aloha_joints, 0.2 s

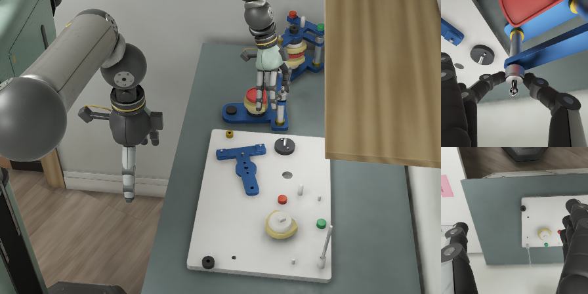R joints 131 37 -104 139 -72 30 103, 351 -133 379, 0 0 -100, 0 100 0, 126, tips 0 -75 145, 23 74 147, 0 74 147, -23 74 147. L joints 79 60 -97 77 -51 4 -13, 636 416 135, 32 -21 -92, 50 86 -2, 20, tips 0 20 144, 23 -87 142, 0 -18 146, -23 -77 145. Torso joints 895. Base. Camera 585 -939 1223, -6 72 -70, 100 9 0
[1.375, 1.054, -1.686, 1.343, -0.891, 0.076, -0.224, 0.16, 0.000, 0.020, 0.144, 0.023, -0.087, 0.142, 0.000, -0.018, 0.146, -0.023, -0.077, 0.145, 2.292, 0.640, -1.823, 2.421, -1.255, 0.518, 1.792, 1.00, 0.000, -0.075, 0.145, 0.023, 0.074, 0.147, 0.000, 0.074, 0.147, -0.023, 0.074, 0.147, 0.895, 0.000, 0.000, 0.000]

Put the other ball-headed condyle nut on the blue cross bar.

[1.375, 1.055, -1.686, 1.346, -0.891, 0.075, -0.223, 0.06, 0.000, 0.020, 0.144, 0.023, -0.088, 0.141, 0.000, -0.018, 0.146, -0.023, -0.077, 0.145, 2.292, 0.640, -1.823, 2.422, -1.255, 0.518, 1.793, 1.00, 0.000, -0.075, 0.145, 0.023, 0.074, 0.147, 0.000, 0.074, 0.147, -0.023, 0.074, 0.147, 0.895, 0.000, 0.000, 0.000]
